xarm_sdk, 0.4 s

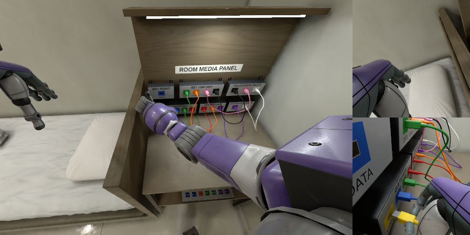R 614 -232 863, 45 -19 -87, -45 -89 -3, 4, tips 20 32 107, 18 58 109, 7 45 63, -10 43 55. L 468 152 1187, 0 0 -100, -100 0 0, 96, tips 15 12 123, 21 -106 124, 4 -106 125, -13 -107 122. Base. Head -27 46. Camera 130 -36 1376, 62 -31 -72, -45 -89 0
right.set_servo_cartesian([614.4, -232.4, 863.3, -177.8, -29.2, -27.8])
right.set_gripper_position(39)
right.move_thumb(19.7, 32.3, 107.2)
right.move_index(18.1, 58.4, 108.9)
right.move_middle(6.6, 45.1, 62.5)
right.move_ring(-10.1, 43.1, 55.2)
left.set_servo_cartesian([468.2, 152.5, 1187.1, -179.9, -0.1, -90.0])
left.set_gripper_position(850)
left.move_thumb(15.1, 12.0, 123.1)
left.move_index(21.1, -105.7, 124.2)
left.move_middle(4.0, -106.2, 125.3)
left.move_ring(-12.5, -106.9, 121.5)
base.move(0.0, 0.0, 0.0)
head.move(-26.8, 45.8)

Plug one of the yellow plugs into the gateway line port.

right.set_servo_cartesian([614.0, -232.3, 861.8, -179.9, -31.7, -18.2])
right.set_gripper_position(0)
right.move_thumb(21.1, 47.0, 99.8)
right.move_index(21.1, 42.9, 99.2)
right.move_middle(6.6, 45.1, 62.6)
right.move_ring(-10.1, 43.9, 54.6)
left.set_servo_cartesian([468.2, 152.5, 1187.4, -179.9, -0.1, -90.0])
